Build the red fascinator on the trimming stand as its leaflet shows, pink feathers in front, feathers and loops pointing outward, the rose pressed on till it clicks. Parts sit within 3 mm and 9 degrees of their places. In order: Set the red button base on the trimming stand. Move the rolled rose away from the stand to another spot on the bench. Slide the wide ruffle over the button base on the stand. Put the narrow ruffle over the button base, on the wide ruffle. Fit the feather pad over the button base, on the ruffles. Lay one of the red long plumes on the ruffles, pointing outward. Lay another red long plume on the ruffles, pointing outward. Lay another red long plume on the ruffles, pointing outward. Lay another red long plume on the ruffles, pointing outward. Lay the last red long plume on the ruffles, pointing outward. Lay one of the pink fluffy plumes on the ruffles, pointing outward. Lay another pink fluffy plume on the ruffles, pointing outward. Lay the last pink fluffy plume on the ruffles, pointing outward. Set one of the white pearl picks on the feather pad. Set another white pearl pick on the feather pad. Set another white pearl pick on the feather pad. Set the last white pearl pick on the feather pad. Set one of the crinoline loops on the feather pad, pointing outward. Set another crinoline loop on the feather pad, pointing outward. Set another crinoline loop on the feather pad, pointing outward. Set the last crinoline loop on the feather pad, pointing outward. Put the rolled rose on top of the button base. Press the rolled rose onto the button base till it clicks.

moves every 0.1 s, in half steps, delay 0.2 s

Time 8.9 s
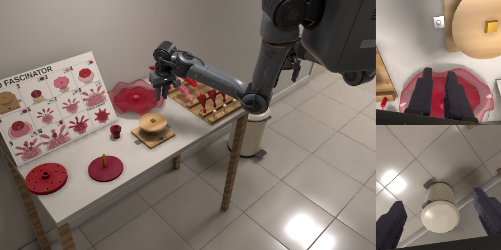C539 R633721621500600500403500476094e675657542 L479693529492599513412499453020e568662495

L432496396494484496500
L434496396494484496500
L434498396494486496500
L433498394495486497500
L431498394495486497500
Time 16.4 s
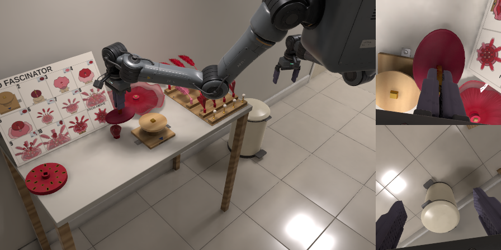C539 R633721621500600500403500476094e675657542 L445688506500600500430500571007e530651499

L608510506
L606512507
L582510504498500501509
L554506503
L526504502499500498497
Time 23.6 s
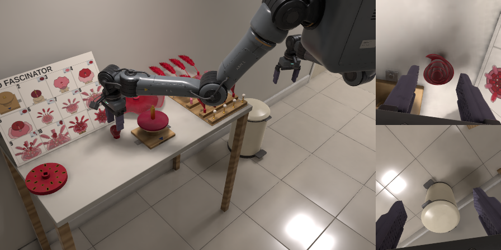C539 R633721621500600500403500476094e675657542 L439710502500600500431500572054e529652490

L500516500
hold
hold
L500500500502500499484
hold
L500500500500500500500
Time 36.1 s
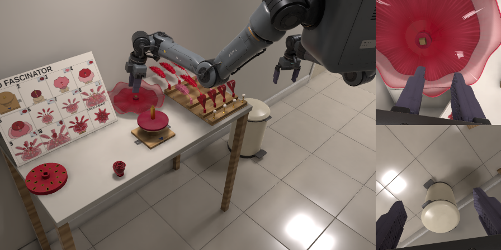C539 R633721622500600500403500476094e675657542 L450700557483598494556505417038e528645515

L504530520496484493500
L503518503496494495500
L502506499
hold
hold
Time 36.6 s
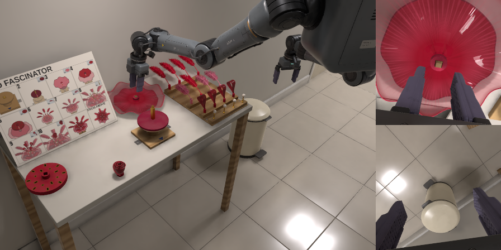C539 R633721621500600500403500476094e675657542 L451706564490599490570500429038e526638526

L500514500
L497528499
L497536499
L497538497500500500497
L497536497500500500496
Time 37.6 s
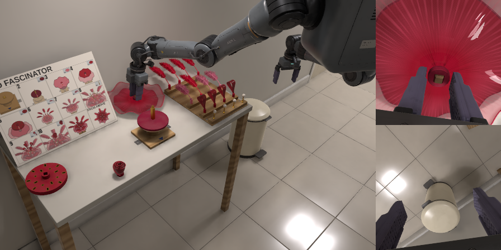C539 R633721621500600500403500476094e675657542 L450717563490599490570500429034e526636528

L500500500500500500497
L500500500
hold
hold
L500484500
L500462500500500500496
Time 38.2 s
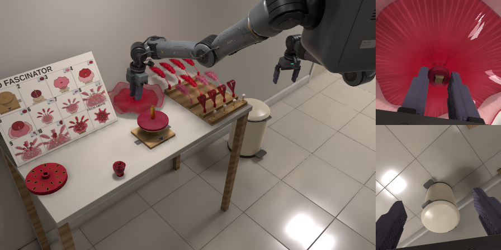C539 R633721621500600500403500476094e675657542 L450717563490599490570500429029e526636528

L499436498500500500509
L501416491
L505396477500500500497
L511392465500500500496e451514403
L520414453499500498509e453518379
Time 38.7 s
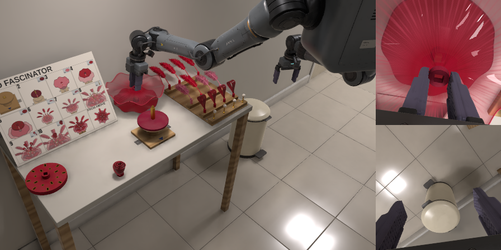C539 R633721622500600500403500476094e675657542 L451701562490599490570500429028e526638525

L529440442e471518381
L535452436e504530393
L539466420499502498497e546550403
L543482401499502498496e582562418
L545498388500500500509e597558430
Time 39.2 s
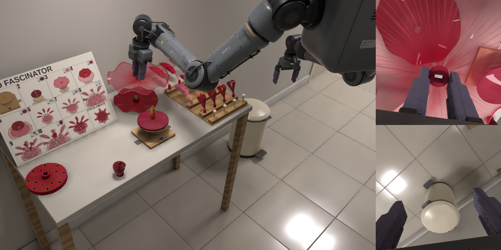C539 R633721622500600500403500476094e675657542 L458681547490599491570500428027e518644496

L546508384498498501509e594544433
L545516388e584530434
L544516397498500501497
L535514421500500500496
L522510446499500498509
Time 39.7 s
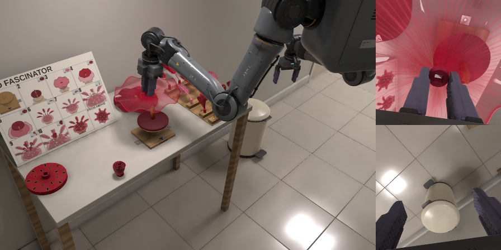C539 R633721621500600500403500476094e675657542 L471682518490599490569500428027e542658476

L509504476497500499509
L502500493
hold
L500500500500500500497
hold
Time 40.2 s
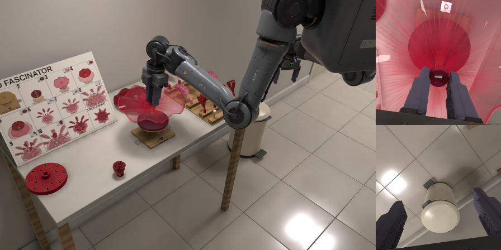C539 R633721621500600500403500476094e675657542 L475683508490599490569499428026e551659468

hold
L501510502500502500509
L501518504
L501520502
L500516500500500500497
L500510500500500500496
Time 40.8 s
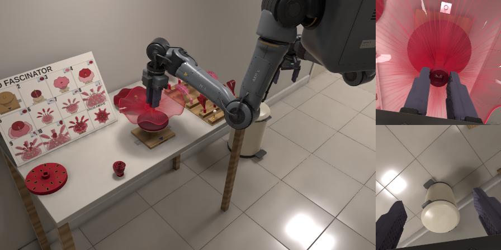C539 R633721621500600500403500476094e675657542 L475686508490599490569499427026e552659468

L500504500500500500509
L500500500500500500509
hold
hold
L500500500500500500497
hold
hold
L500500500500500500510
L500500500500500500503
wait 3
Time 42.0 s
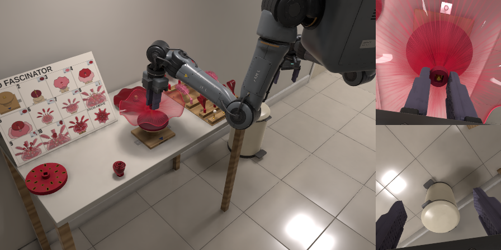C539 R633721621500600500403500476094e675657542 L475688508490599490569499427025e553659469

hold
hold
L500512500
L500524500
L501530502
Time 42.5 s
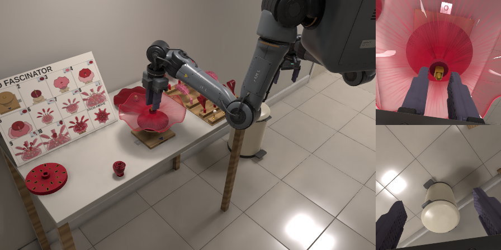C539 R633721621500600500403500476094e675657542 L475688508490599490569499427029e553659469

L500532500
L500532500
L500532500
L500530500
L500526500
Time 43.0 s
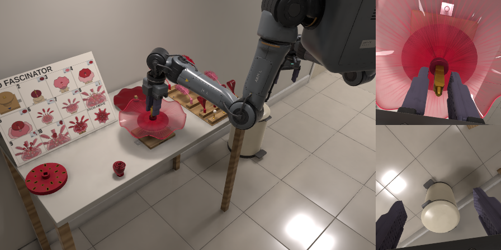C539 R633721621500600500403500476094e675657542 L475697508491599490569499427029e556660470

L500516500
hold
hold
hold
hold
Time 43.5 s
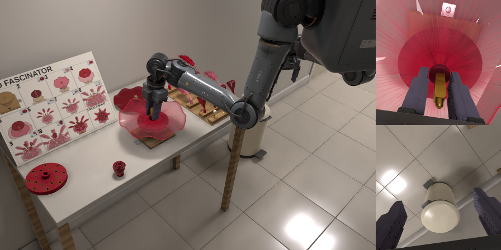C539 R633721621500600500403500476094e675657542 L475700508490599490569499428029e557661471

L504506499500500500511
hold
hold
hold
L502504499
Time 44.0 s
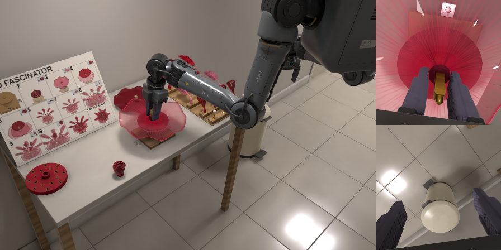C539 R633721621500600500403500476094e675657542 L475700508490599490569499427029e557661471

hold
hold
hold
hold
hold
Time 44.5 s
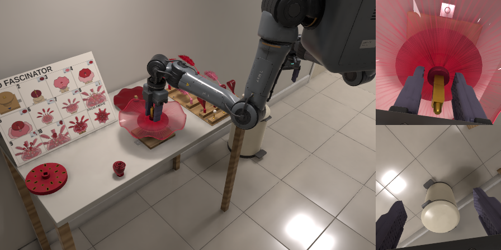C539 R633721621500600500403500476094e675657542 L475701508490599490569499428040e558661471

L500480500
L500460500
L498444501
L498438501
L499440503
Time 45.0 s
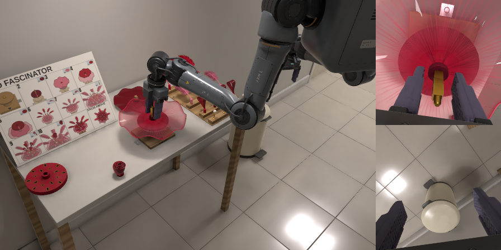C539 R633721621500600500403500476094e675657542 L475697508490599490569499427040e556660470

L495448510
L485470537
L472494568500500500497
L463514592502500499497
L457528605502498499497
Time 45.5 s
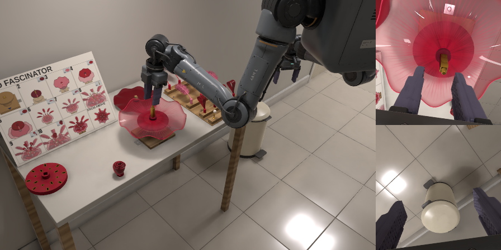C539 R633721621500600500403500476094e675657542 L473683512490599490569499427040e548659470

L454536610500498500497
L454540610501500502500
L456546607
L457552605
L461556597
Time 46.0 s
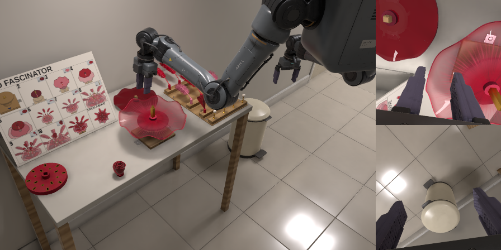C539 R633721621500600500403500476094e675657542 L462690539491599489570499428037e535655490

L467560585503498501500
L478554556
L490544527
L497526509
L501510502
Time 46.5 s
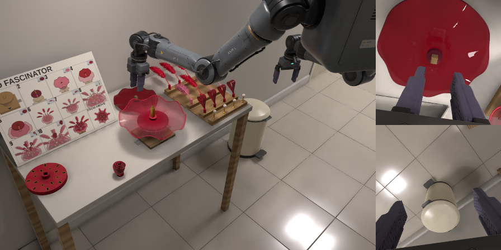C539 R633721622500600500403500476094e675657542 L452705563491599490570499429037e527646513

hold
hold
L497514499
L497526497
L497534497
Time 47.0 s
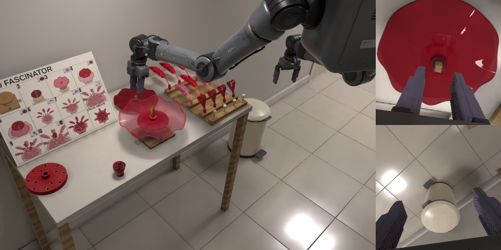C539 R633721621500600500403500476094e675657542 L451709564490599490570500429037e527645514

L497538497500500500497
L497538497
L497530497
L497516499500500500496
hold
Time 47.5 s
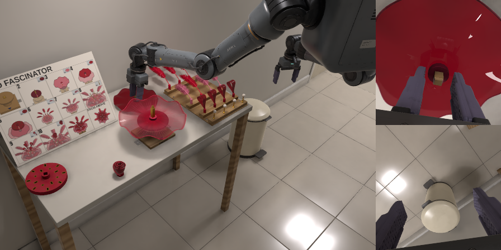C539 R633721621500600500403500476094e675657542 L450718563491599490570500429034e527643517

L498500501501500502497
L500500500
L502500499500500500497
hold
hold
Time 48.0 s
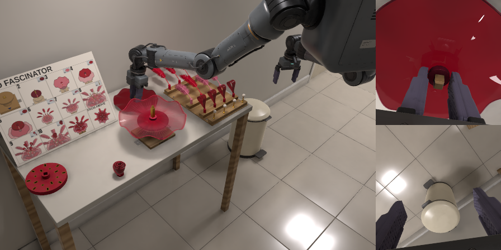C539 R633721621500600500403500476094e675657542 L450720563490599490570500429029e526643517

L500484500500500500496
L500468500500500500509
L500456500
L500444500500500500497
L500422500500500500496
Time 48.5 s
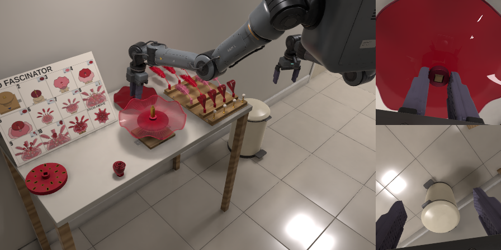C539 R633721621500600500403500476094e675657542 L450715563490599491570500429028e527644516

L499402498499500498509
L497390499
L500388494
L511404475498500501497
L522428453
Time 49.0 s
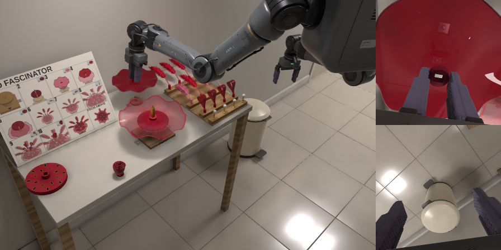C539 R633721621500600500403500476094e675657542 L450690563490599491570500429027e525644511

L534464425
L542492406499500498509e535540421
L547510394
L548518391499500498500
L546520392499502498497
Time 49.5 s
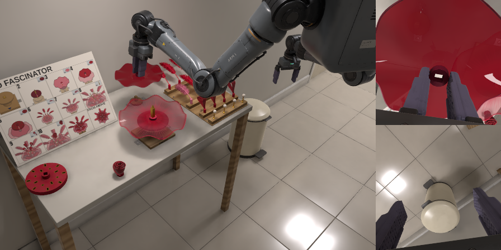C539 R633721621500600500403500476094e675657542 L460678542490599491570500428026e529652491

L546520392499500498509
L544520397498500501509
L539518407
L530512431
L519508456499500498500
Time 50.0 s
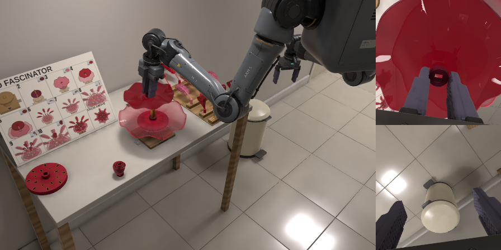C539 R633721621500600500403500476094e675657542 L471682516490599491569500428026e543658474

L508504479
hold
hold
hold
hold
hold
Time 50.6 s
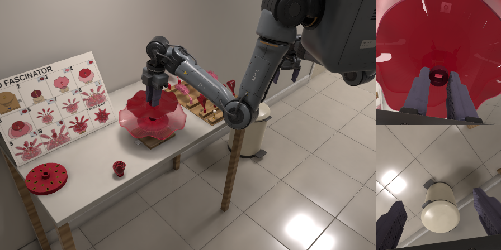C539 R633721621500600500403500476094e675657542 L475683508490599490569500428026e551659468

L500508500
L500516500
L500518500
L498516501
L498510501
hold
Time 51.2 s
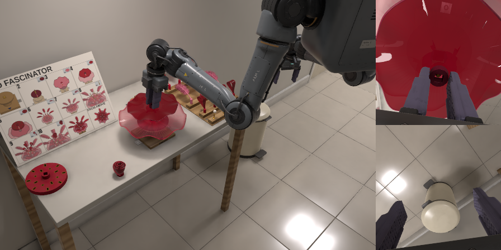C539 R633721621500600500403500476094e675657542 L475687508491599490569500428026e552659468

hold
L500500500500500500510
L500500500500500500503
hold
hold
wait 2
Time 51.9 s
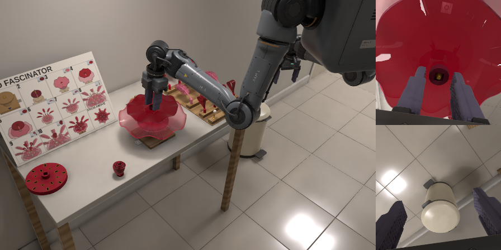C539 R633721621500600500403500476094e675657542 L475687508490599490569500428036e552659468

hold
hold
hold
hold
L500510500
L500520500
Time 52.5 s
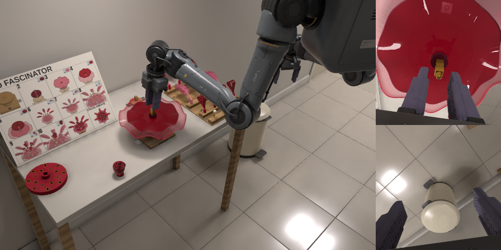C539 R633721621500600500403500476094e675657542 L475687508490599490569500428029e552659468

L502524499
L502524499
L500526500
L500526500
L500524500
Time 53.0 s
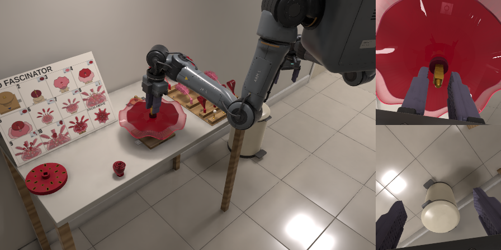C539 R633721621500600500403500476094e675657542 L475692508491599490569500428029e554660469

L501520502
L501512502
hold
hold
hold
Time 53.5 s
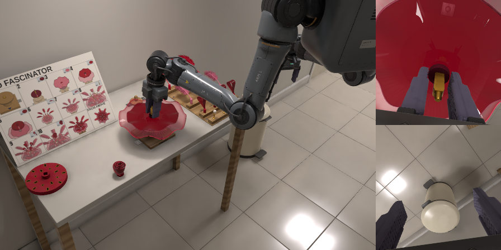C539 R633721621500600500403500476094e675657542 L475697508490599491569500428029e556660470

L502504499500500500511
hold
hold
hold
hold
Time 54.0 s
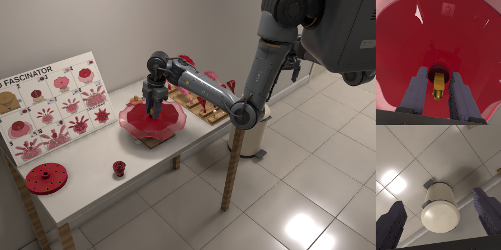C539 R633721621500600500403500476094e675657542 L475698508490599491569500428039e557661470

L498500501
hold
hold
L500482500
L500462500
L499446498
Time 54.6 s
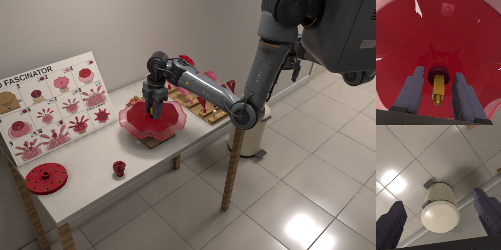C539 R633721621500600500403500476094e675657542 L475698508490599490569500428040e557661470

L499442498
L497452497500502500500
L489464493500504500500
L471472476499508503500
L448472458500514506493
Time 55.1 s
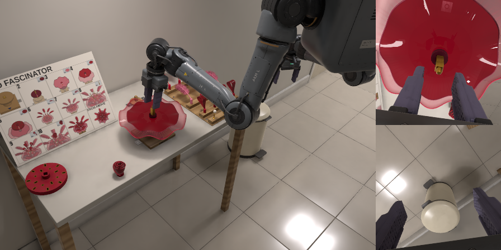C539 R633721621500600500403500476094e675657542 L474684507490599491568500427040e552659468

L427472440499520511500
L413472430499522511500
L410472425497524511500
L408472425496524514500
L407472423496524514500
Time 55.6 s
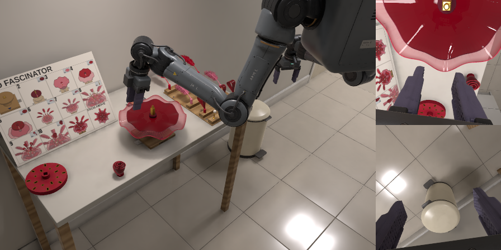C539 R633721621500600500403500476094e675657542 L457677493481598493555505417039e546658471

L407472423496526514500
L405472424494526515500
L405472424494524515500
L407472423494524515500
L407472423492524515500
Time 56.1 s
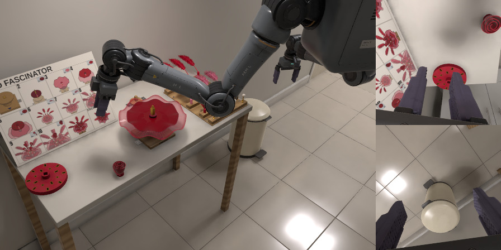C539 R633721621500600500403500476094e675657542 L431669471468595496533507406033e533654478

L405474424491524516500
L407476423491522516500
L411482428492520513500
L422488437494520513500
L445500455495514510500
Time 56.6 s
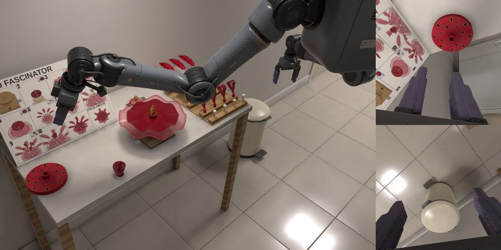C539 R633721621500600500403500476094e675657542 L404662448455589498509503400033e512638476

L468512473496508506500
L485512488497504503500
hold
hold
hold
